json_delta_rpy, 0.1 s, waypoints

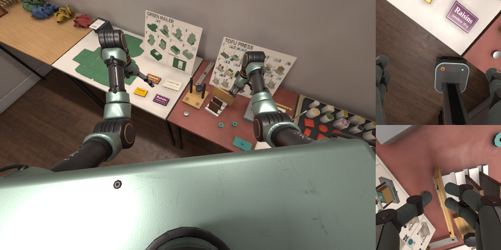R 578 -339 148, 1 1 -100, -55 83 0, 16, tips 0 -17 146, 12 16 147, -12 16 147. L 590 194 265, 0 0 -100, 0 -100 0, 126, tips 0 75 145, 12 -74 147, -12 -74 147. Base. Camera 114 -7 832, 39 -4 -92, -11 -99 0

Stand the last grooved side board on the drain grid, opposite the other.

{"right": {"position": {"x": 0.4, "y": 3.0, "z": -1.6}, "rotation": {"roll": -0.7, "pitch": 0.6, "yaw": 10.6}, "thumb": {"thumb_x": 0.0, "thumb_y": 0.0, "thumb_z": 0.1}, "index": {"index_x": 0.0, "index_y": 0.1, "index_z": -0.1}, "middle": {"middle_x": 0.0, "middle_y": -0.5, "middle_z": 0.0}}, "left": {"position": {"x": -0.1, "y": -0.9, "z": 0.2}, "rotation": {"roll": 0.0, "pitch": -0.1, "yaw": 0.0}}, "base": {"forward": 0.0, "left": -0.1, "turn_left": 0.0}}
